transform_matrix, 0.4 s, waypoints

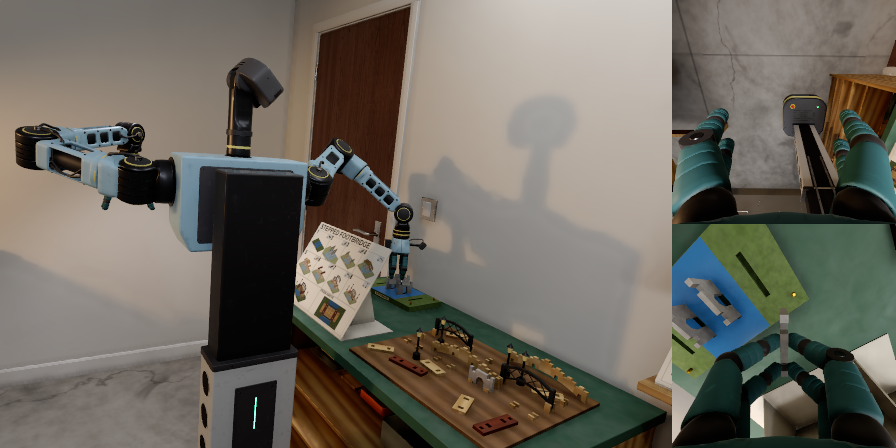R 116 -622 121, -2 1 -100, -85 52 2, 2, tips 18 -9 130, 19 9 131, -19 9 131, -19 -9 130. L 450 208 309, 0 0 -100, 0 -100 0, 112, tips 19 66 131, 19 -66 131, -19 -66 131, -19 66 131. Base. Camera -1093 393 567, 84 -52 -18, -51 -86 9
right matrix: -0.524 -0.852 -0.016 0.116 -0.852 0.524 0.010 -0.622 0.000 0.018 -1.000 0.121; gripper: 0.002; thumb: 0.018 -0.009 0.130; index: 0.019 0.009 0.131; middle: -0.019 0.009 0.131; ring: -0.019 -0.009 0.130
left matrix: 1.000 0.001 0.000 0.450 0.001 -1.000 0.002 0.208 0.000 -0.002 -1.000 0.309; gripper: 0.112; thumb: 0.019 0.066 0.131; index: 0.019 -0.066 0.131; middle: -0.019 -0.066 0.131; ring: -0.019 0.066 0.131
base: 0.000 0.000 0.000

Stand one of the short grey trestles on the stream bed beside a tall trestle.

right matrix: -0.012 -1.000 -0.014 0.280 -1.000 0.012 -0.003 -0.689 0.003 0.014 -1.000 0.108; gripper: 0.000; thumb: 0.018 0.006 0.123; index: 0.019 -0.014 0.117; middle: -0.019 -0.013 0.118; ring: -0.019 0.013 0.119
left matrix: 1.000 0.001 -0.002 0.450 0.001 -1.000 0.002 0.209 -0.002 -0.002 -1.000 0.309
